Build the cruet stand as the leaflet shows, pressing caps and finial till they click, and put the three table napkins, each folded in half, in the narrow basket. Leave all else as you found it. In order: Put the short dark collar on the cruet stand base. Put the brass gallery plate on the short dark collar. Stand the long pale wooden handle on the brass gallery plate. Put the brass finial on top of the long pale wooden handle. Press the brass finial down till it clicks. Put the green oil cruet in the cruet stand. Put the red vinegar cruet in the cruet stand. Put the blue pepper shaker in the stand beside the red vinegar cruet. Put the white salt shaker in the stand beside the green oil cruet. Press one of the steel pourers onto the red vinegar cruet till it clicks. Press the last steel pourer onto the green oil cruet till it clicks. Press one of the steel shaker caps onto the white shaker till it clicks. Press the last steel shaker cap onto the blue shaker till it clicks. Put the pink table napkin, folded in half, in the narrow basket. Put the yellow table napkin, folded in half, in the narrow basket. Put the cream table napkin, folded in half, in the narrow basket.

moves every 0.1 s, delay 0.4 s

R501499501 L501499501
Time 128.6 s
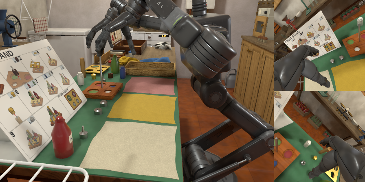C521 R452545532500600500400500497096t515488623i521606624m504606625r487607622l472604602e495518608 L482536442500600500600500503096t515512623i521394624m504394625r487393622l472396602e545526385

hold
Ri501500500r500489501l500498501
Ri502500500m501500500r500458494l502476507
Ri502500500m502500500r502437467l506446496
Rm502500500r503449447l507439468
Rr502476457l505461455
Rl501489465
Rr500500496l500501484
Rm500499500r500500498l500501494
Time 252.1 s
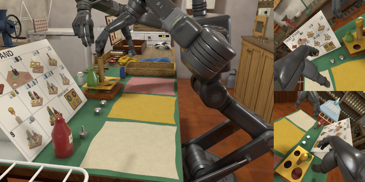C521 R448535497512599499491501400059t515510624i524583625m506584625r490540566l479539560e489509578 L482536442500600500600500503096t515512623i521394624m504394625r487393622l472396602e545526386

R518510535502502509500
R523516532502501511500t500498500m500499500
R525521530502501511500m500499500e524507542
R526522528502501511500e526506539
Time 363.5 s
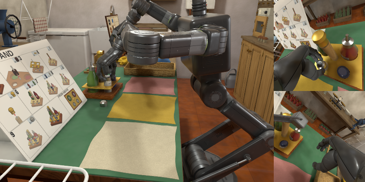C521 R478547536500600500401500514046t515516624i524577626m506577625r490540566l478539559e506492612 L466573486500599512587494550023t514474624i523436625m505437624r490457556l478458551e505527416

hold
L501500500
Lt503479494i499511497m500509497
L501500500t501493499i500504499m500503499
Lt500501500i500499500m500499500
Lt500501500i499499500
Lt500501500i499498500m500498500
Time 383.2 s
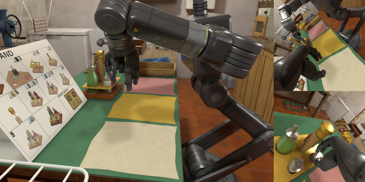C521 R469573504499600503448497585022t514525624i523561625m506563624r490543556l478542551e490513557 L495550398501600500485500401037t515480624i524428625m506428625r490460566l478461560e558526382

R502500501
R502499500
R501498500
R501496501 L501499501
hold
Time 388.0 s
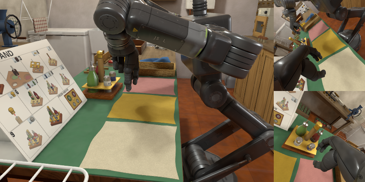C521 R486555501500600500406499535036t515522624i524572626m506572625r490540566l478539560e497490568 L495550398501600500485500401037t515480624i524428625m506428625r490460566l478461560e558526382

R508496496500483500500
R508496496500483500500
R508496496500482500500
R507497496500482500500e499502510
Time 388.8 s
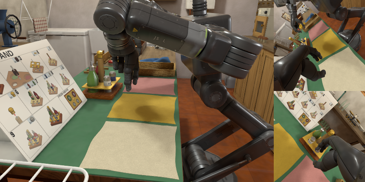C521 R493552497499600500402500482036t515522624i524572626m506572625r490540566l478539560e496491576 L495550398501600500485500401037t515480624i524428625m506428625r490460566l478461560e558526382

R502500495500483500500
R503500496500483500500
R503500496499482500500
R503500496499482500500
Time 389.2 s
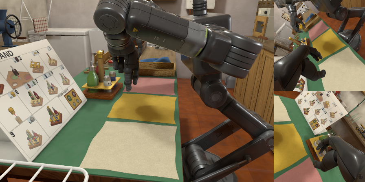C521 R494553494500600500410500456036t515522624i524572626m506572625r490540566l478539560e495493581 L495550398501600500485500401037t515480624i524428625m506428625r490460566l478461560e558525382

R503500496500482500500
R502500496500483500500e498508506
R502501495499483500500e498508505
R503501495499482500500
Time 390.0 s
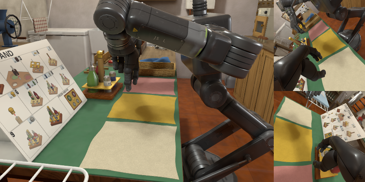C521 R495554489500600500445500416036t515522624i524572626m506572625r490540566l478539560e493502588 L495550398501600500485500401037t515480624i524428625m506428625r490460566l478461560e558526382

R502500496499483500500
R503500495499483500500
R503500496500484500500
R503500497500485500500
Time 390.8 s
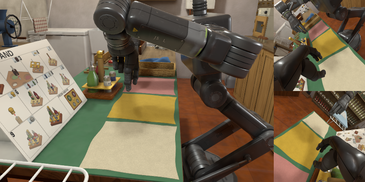C521 R497555485500600500494500400036t515522624i524572626m506572625r490540566l478539560e490512587 L495550398501600500485500401037t515480624i524428625m506428625r490460566l478461560e558525382

hold
R501499501 B497498498
B489493493
B477485486
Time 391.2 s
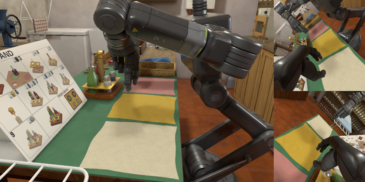C521 R497555484500600500503500400036t515522624i524572626m506572625r490540566l478539560e489514586 L495550398501600500485500401037t515480624i524428625m506428625r490460566l478461560e558526382

B465478480
B456473475
B451470472
B449469471
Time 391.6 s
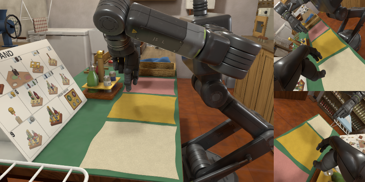C521 R499555487501600500501500400036t515522624i524572626m506572625r490540566l478539560e492514588 L495551401501600501484501401037t515480624i524428625m506428625r490460566l478461560e559526383

B451470471
B457473474
B465478479
B475485485
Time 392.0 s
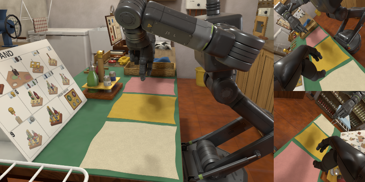C521 R518554507500600500494500400036t515522624i524572626m506572625r490540566l478539560e515513607 L507549422500600500476500403037t515480624i524428625m506428625r490460566l478461560e568526397

B488493493
hold
hold
hold
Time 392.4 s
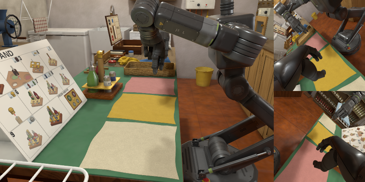C521 R535554523500600500486500401036t515522624i524572626m506572625r490540566l478539560e541514623 L518549439500600500469500405037t515480624i524428625m506428625r490460566l478461560e577526411

hold
hold
hold
hold
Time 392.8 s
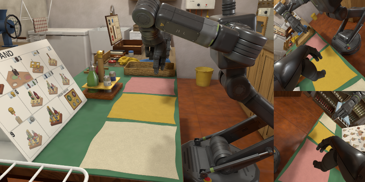C521 R535555524500600500486500401036t515522624i524572626m506572625r490540566l478539560e545514626 L518550439501600500469501405037t515480624i524428625m506428625r490460566l478461560e578526413

hold
hold
hold
Rt500499500i500502500
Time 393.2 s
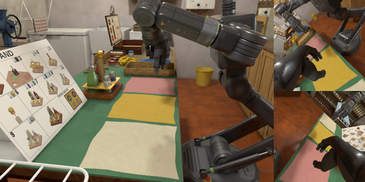C521 R536555524500600500486500401036t515522624i524572626m506572625r490540566l478539560e545514626 L519550440501600500469500405037t515480624i524428625m506428625r490460566l478461560e578525413

Rt500491502i499511502m500506502r500500504l501499501
Rt500479501i498520501m499518502r499503529l501498516
Rt500471499i498528499m499525502r496531552l499512540
Rt500475497i498520498m498524500r496559549l494544546
Ri499513497m499518498r499557526l492565525
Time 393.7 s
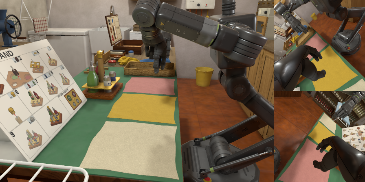C521 R536555524500600500486500401037t515521624i524573626m506572625r490540566l478539560e545514626 L519550440501600500469500405037t515480624i524428625m506428625r490460566l478461560e578526413

Rr501538504l495549504
Rr501516498l499525493
Rl500509496
Lt500501500i500497500m500499500
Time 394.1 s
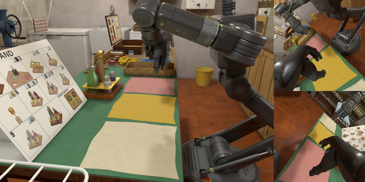C521 R536555524500600500486500401095t515491624i522602626m505600627r486581623l476564608e545514626 L519550440501600500469500405037t515480624i524428625m506428625r490460566l478461560e578526413

Lt500508502i500489502m500493501r500501505l501500501
Lt500520502i499479502m499482502r499497528l502502516
Lt500527499i498473499m498473501r497470552l499488540
Lt501524497i497481497m498475499r497439548l493456546
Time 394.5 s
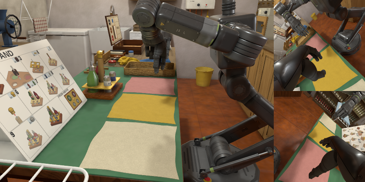C521 R536555524500600500486500401096t515488623i521606624m504606625r487606622l472603603e545514626 L519550440501600500469500405037t515480624i524427625m506428625r490460566l478461560e578526413

Li498488497m498483498r499438526l492438527
Lr500466504l494451504
Lr500486498l500478495
Rt500501500m500499500l500501499 Lt500499500i500501500m500501500r500495499l500491496
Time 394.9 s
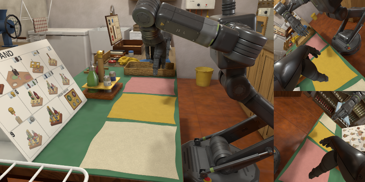C521 R536555524500600500486500401096t515488623i521606624m504606625r487606622l472603603e545514626 L519550440501600500469500405084t515502625i522402626m505405627r488447609l479459590e578526413

R501500501 L500499503t500499500m500501500l500495497
R501501500t500502501i500498501m500497500r500498500l499500500 L498501508t500498501i500502501m500503500r500501500l500498499
R501503500 L496503515500499500500
R501505500t500503501i500497501m499500500r500501500l499500500 L493506522500498500500t500497501i500502501m500501500r500500499l500501501
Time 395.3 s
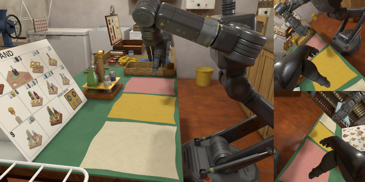C521 R536555524500600500486500401096t515488623i521606624m504606625r487606622l472603603e545514626 L519550440501600500469500405096t515512623i521394624m504394625r487396622l472401605e578526413

R501507499t500504501i500499500m499500500r500497500 L490508529500498500500t500497501i500503501r500504500
R501508499t500509502i500498500m500499500r500494500l500499501 L488509532500498501500t500491502i500505501m500501500r500506500l500503502
R501509499t500504501i500500499m500498500r500499500 L487509533500497501500t499496500i500502500m500503500r500503500l500501500
R502509499t500502500i500500499m500495500r500496500 L488510534500497501500t499497500i500503500m500505500r500504500l500502501
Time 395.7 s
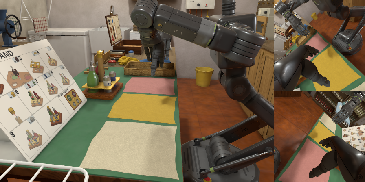C521 R536556524500600500486500401096t515490624i521603625m504604625r487605622l472600604e545514626 L517551444501600500470500405096t515510624i521396625m504396625r487396622l472398604e577526413

R502509498t500501499i500502499m500495500r500496500l500498501 L488510534500497500500t500499499i500503499m500505500r500504500l500502501
R502509498t500502499m500495500r500496500 L488510534500497500500t500497500i500504500m500505500r500505500l500501501
R501509499t500503500i500498498m500495500r500496500l500498501 L487510533500497501500t500496500i500504500m500505500r500505500l500503501
R501509499t500503500i500498498m500495500r500496500l500497501 L488509533501498501500t500496500i500505500m500505500r500504500l500503501e483499510
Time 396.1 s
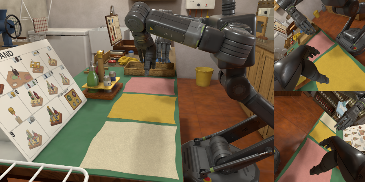C521 R535560523500600500486500401089t515496625i521597627m504603625r487602622l472599605e545516625 L511556458501600500473500404089t515503625i521401626m504398625r487400622l473403606e572526415

R501509499t500504500i500507498m500495500l500496502 L489509534501498501500t500496500m500505500r500505500
R501508499t500504500i500505499m500499500r500496500 L491510535500497501500t500496500i500504500m500505500r500504500l500503501
R501508499t500512501i500496501m500497500r500496500l500498501 L494511535t500496500i500504500m500505500r500504500l500503502
R502509498t500502500i500498500m500497500r500499500l500497501 L497511535500498501500t500498500i500501500m500501500r500504500l500504501
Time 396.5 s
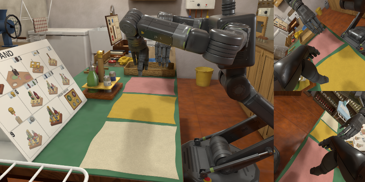C521 R536564522500600500486500401082t515499624i521594627m504596625r488596622l472597606e544519624 L505561472500600500477500403080t515500625i521406626m504405625r488406622l473406607e565527419

R501509498t500503500i500495500m500495500r500496500l500496501e499502497 L499512535t500490500i500505500m500502500l500503501
R501509499t500500499i500492499m500495500r500496500l500496501 L501512536500498500500t500499500i500502500m500503500r500502500
R501508499t500502500i500491500m500495500l500496500 L502512536t500497500i500504500m500505500r500503500l499500499
R502509499t500503500i500492500m500495500r500496500l500497500 L502512535t500498500m500501500r500504500l499501499e486502513
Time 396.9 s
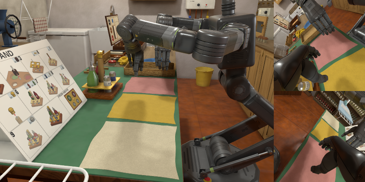C521 R536569521500600500486500401072t515507625i521595626m504592625r488591622l472593608e543521624 L500566487500600500480500402070t515496625i521411625m504411625r488411622l472409608e557528424

R501510498t500504500i500496500m500495500r500496500l500496500 L502512536501499501500t500489499i500506500m500502500l499501499e486501514
R501512499i500497500m500495500r500496500l500497500 L502511535501498501500t500499500i500502500m500503500r500502500l499496499
R501514499t500504500i500496500r500495500 L502514533t500499500i500503500m500505500r500502500l499496498
R501517500t500505500i500497500 L502517532500499500500t500498500m500501500r500502500l500498498
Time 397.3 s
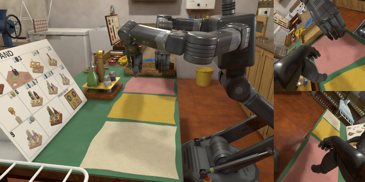C521 R536573520500600500486500401064t515508625i521587626m504586625r488588622l472587609e543522623 L500572502501600499483499402062t515492625i521415625m504414625r488415622l473415610e551530429

R501518500t501515498i500492499m500496499 L502519526t500491499i500504500m500501500l500501499
R501520500t500502500i500499500m500499500 L502520520t500500499i500501500m500502500l499495498
R501517500t500496500m500501500 L503518514t500503500l499498498
R501511501i500503500 L502513508
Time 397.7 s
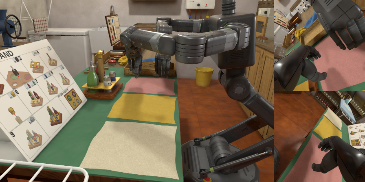C521 R536579519500600500486500401054t515512625i521582626m504581625r488582622l472583609e543526622 L500578517500600500484500401054t515487625i521418625m504418625r488418622l473416611e545531436

R501506501t500496500m500501500 L502507504l500501499
Ll500500499
hold
hold
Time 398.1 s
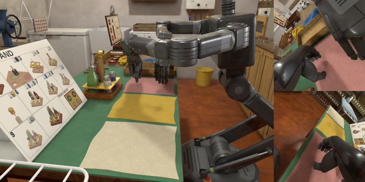C521 R535587519500600500486500401049t515516624i521580626m504580625r488581622l472583609e543531621 L501587525500600500485500401051t515485624i521420625m504419625r488419622l473417611e541535441

L501499500
R501500501 L501501500
R501501501 L501502501
R501502501 L501502501
R501502501 L501502501
R501503501 L501502501
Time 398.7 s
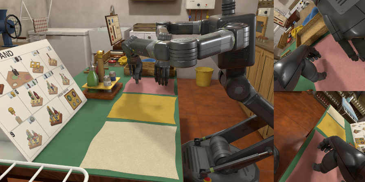C521 R536588519500600500486500401052t515513624i521580625m504580625r488581622l472583609e543532621 L501588525500600500485500401052t515486624i521420625m504419625r488419622l473418609e540536441

R501502500 L501502501
R502502500 L501502500
R502502501 L501502500
R501502501 L501502501
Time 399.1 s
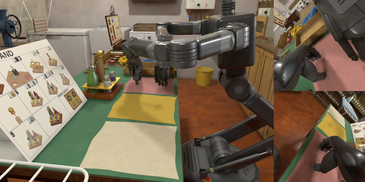C521 R536590519500600500486500401052t515513624i521580625m504580625r488581622l472583609e543533621 L501590525500600500485500401052t515486624i521420625m504419625r488419622l473418609e540537441

R501502501 L501502501
R501502500 L501503501
R501503501 Li501499500
hold
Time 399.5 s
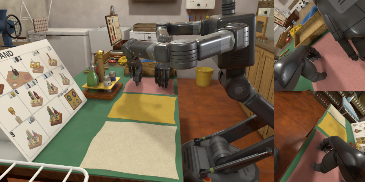C521 R536591519500600500486500401052t515513624i521580625m504580625r488581622l472583609e543534621 L501591525500600500485500401052t515486624i521420625m504419625r488419622l473418609e541537441

Rt500502500r500497500l500497500 Lt500499500i501500500r500503500l500503500
R501502501t500510500i500496500m500498500r500494500l500494500 Lt500492500i500504500m500502500r500507500l500506500
Rt501518498i500491499m500496500 Lt501485498i500507499m500503499
Rt502523496i500489499m500494499 Lt501481497i500509499m500505499
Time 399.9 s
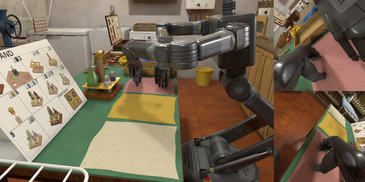C521 R536592519500600500486500401052t515513624i521580625m504580625r488581622l472583609e543534621 L501592526500600500485500401051t515487624i521421625m504420625r488419622l473418609e541538441

Rt502524495i500488498m500492499r500497500l500496500 Lt501480496i500511498m500506499r500503500l500503500
R501501501t501511497i500493499m500492499r500494500l500494500 Lt500491498i500509499m500505500r500504500l500504500
Rt500501500i500496500m500495500 Lt500499500r500504500l500504500
R501501502t499493503i500502501m500498501r500498500l500498500 Lt500506502i500501501m500501501r500501500l500501500
Rt499486503i500507501m500502501r500503500l500503500 L501502499t499511503i500497501m500499501r500497500l500498500
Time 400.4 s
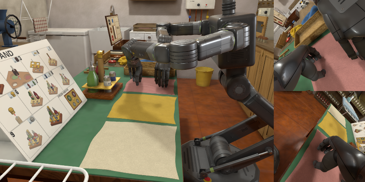C521 R536592519500600500486500401034t516527623i521572624m504578625r488575622l472577609e543534621 L501592526500600500485500401036t516475623i521424625m504423624r488426622l473423609e540538442

Rt499484503i500509501m500503501r500505500l501505500 Lt499513503i500495501m500498501r500495500l500496500
R501502501t499487502i500508501m500503501r500505500 Li500494501m500498501l500496500
Rt499489502i501507501m500504501 Lt499510501i500494501m500497501
Rt499490501l500501500 Lt499511501i500495501
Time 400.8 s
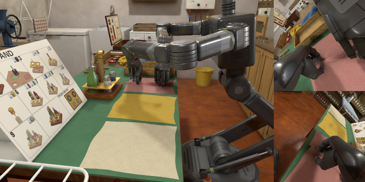C521 R536592519500600499486499401019t516535621i521566624m504572624r488570622l472572609e543534621 L501592526500600501485501401024t516468622i521431624m504428624r488429622l473427609e540538442

Rt499489501i501504501 Lt500510501
R500502502t500495501i500500501m500499501r500498500l500499500 Lt500507501i500498501m500500501r500502500l500502500
Rt500505500i500499500m500499500r500494500l500495500 L501503500t500501500i500499500r500503500l500503500
Rt501515498i500494499m500497499 Lt500493499i500503499m500501499r500506500l500506500
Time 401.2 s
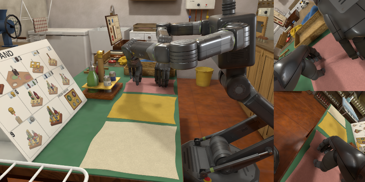C521 R536592519500600499486499401034t515524623i521573625m504574625r488575622l473577609e543534621 L501592526500600500485500401034t515476624i521427625m504427625r488425622l473423609e540538442

Rt502522495i500491498m500495499 L501502499t501487498i500505499m500502499r500505500
R501502501t502524494i500490498m500494499 Lt501482497i500508499m500504499
R501501501t502517495i499491498m500494499r500498500l500497500 Lt502475493i500511498m500506499
Rt499486504i500502501m500499501r500500499l500499500 Lt502479493i500513497m500507499r500503500l500503500
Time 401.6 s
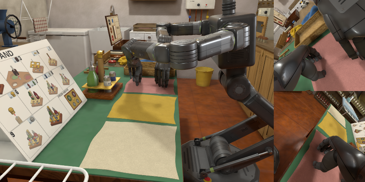C521 R536591519500600499486499401040t515520624i521574626m504575625r488573622l473575609e543534621 L501591526500600500485500401039t515481624i521427625m504426625r488426622l472424609e540538442

Rt498487505m500502501r500496500l500496500 L501502500t501487496i500511498m500507499r500504500l500505500
R501501501t499493503i500502501m500501501 Lt499500501i500504500r500505500l500506500
R501502501l500497500 L501502500t499506504i500500501m500502501r500505500l500505500
Rt499500500r500498500l500498500 Lt499508504m500501501r500505500l500504500
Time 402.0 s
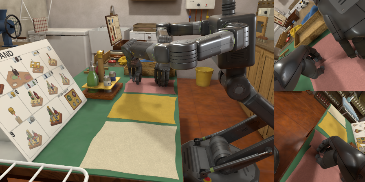C521 R536592519500600500486500401008t517544619i521564623m504570624r488569622l473572609e543534621 L501592526500600500485500401017t516463621i521433624m504430624r488431622l472429609e540538442

Rt500499500i500500501 Lt499508503i500498501r500504500l500503500
Rt500498501 Lt499506502m500500501l500502500
Rt500497501m500500501 L501503500t499506501i500497501m500499501r500499500l500499500
R501503501t500495501i500502500m500499500r500502500l500502500 Lt499509502i500494502m500497501r500495500l500495500
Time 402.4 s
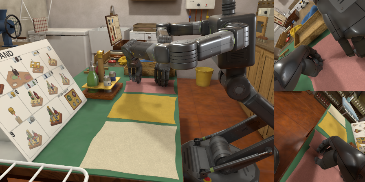C521 R536592519500600500486500401019t516534623i521566624m504569624r488566622l472568609e543534621 L501592526500600500485500401002t517455619i521441623m504437623r488436622l472435609e540538442

Rt499493501m500498500r500503500l500503500 Lt499511502i500492502m500496501r500493500l500493500
R501502501 Lt499511502i500492502m500495501r500494500
R501502502t499492502i501502501m500498501 L501503500t500511502i500491502
Rt500492502 Lt500510502i500491502m500496502
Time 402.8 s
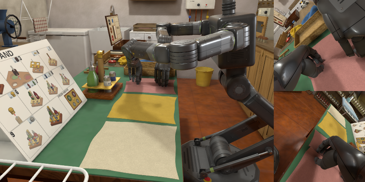C521 R536592519500600499486499401020t516533623i521565625m504569625r488565622l472567609e543534621 L501592526500600500485500401009t516463622i521440624m504437624r488440622l472438609e540538442

Rt500491502 L501503500t500510502i500491502
Rt500497501i500499500m500497500r500498500l500499500 Lt500504501i500497501m500501501r500502500l500501500
Rt500505499i500497499m500498499r500494500l500494500 L501503500t500495499i500501500r500506500l500505500
Rt501510498i499494499m500497499 Lt501489498i500505499m500502499
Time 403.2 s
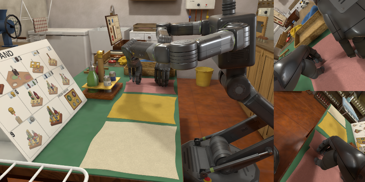C521 R536592519500600499486499401022t515531623i521567625m504568625r488567622l472569609e543534621 L501592526500600500485500401019t515469623i521437624m504433624r488433622l472431609e540538442

R501502502t501511497i499494499m500497499 L501502500t501484496i500507498m500503499
Rt501513496i500494498m500497499 L501502499t501484496i500509498m500503499l501502500
Rt502515495i500492498m500495499r500498500l500498500 Lt501483494i500511497m500505499r500502500l501502500
Rt501509497i500494498 L502502499t501490496i500507498m500505499l500502500
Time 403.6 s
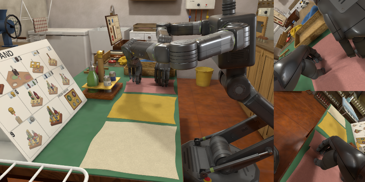C521 R536591519500600500486500401022t515530624i521566625m504566625r488565622l472568609e543534621 L500592526500600500485500401024t515473624i521434625m504433625r488434622l472432609e540538442

R501501501t500503499i500497500 L502502500t500496498i500504499r500503500l500503500
R501502501t500499501i500499500m500499500r500498500l500498500 Lt500501500i500502500m500501500l500503500
Rt499496502i500500501m500500501 L502503500t499504502i500501501m500499501r500502500
Rt499495502i500501501m500501501r500498500l500498500 Lt499505502i500499501
